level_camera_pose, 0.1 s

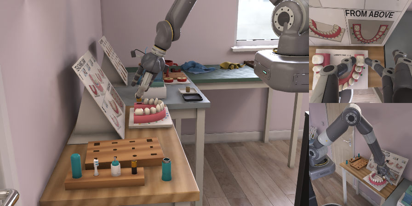R -68 338 1308, -44 90 3, -2 -4 100, 23, tips 0 -24 176, 30 99 175, 0 22 178, -30 99 175. Base. Camera 435, 0 28 96, 100 2 0
R483584577456590503498496600023t500500500i500500500m500500500r500500500 B500500500

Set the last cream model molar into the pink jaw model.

R483586577456590503498496600008t500506498m500492497
